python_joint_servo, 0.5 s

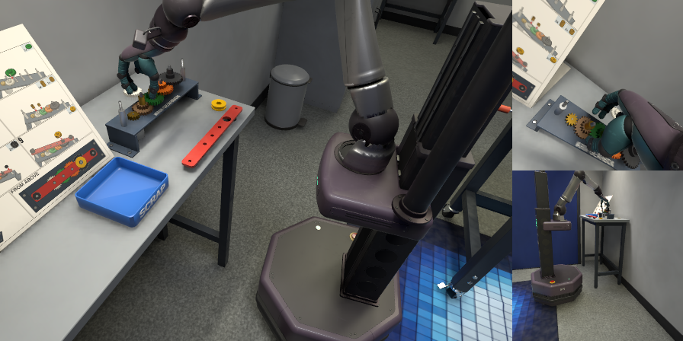R joints 31 32 69 88 -63 58 60, 618 122 933, -1 0 -100, 99 -15 0, 40, tips 15 20 124, 24 75 125, 6 74 125, -10 41 66, -21 39 59. Torso joints 492. Base. Camera 229 742 1357, 11 -72 -68, -96 -25 10
arm.servo_j([0.542, 0.563, 1.196, 1.534, -1.092, 1.007, 1.044])
arm.gripper.move(0.040)
arm.move_thumb(0.015, 0.020, 0.124)
arm.move_index(0.024, 0.075, 0.125)
arm.move_middle(0.006, 0.074, 0.125)
arm.move_ring(-0.010, 0.041, 0.066)
arm.move_little(-0.021, 0.039, 0.059)
torso.move(0.492)
base.move(0.000, 0.000, 0.000)

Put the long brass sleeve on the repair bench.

arm.servo_j([0.523, 0.580, 1.163, 1.560, -1.129, 0.969, 1.085])
arm.move_middle(0.007, 0.075, 0.125)
